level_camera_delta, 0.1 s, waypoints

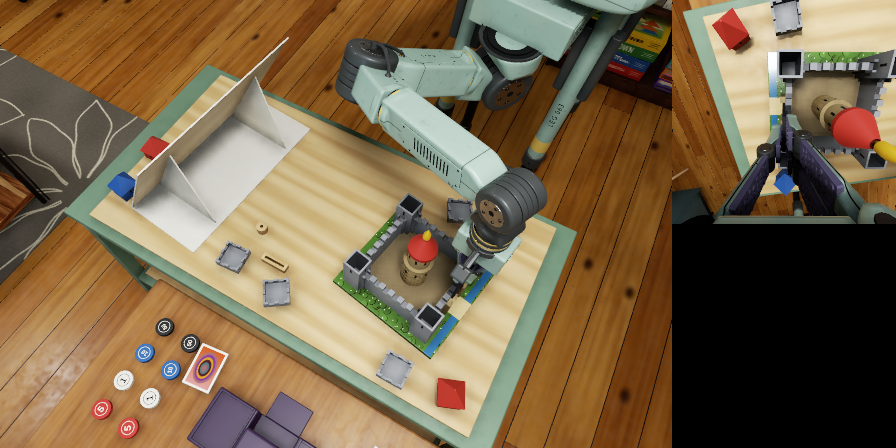R 231 811 342, 0 100 0, -76 0 65, 3. Base. Camera 985, 0 88 48, 100 0 0

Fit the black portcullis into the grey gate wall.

R500502500500501500497 B500500500
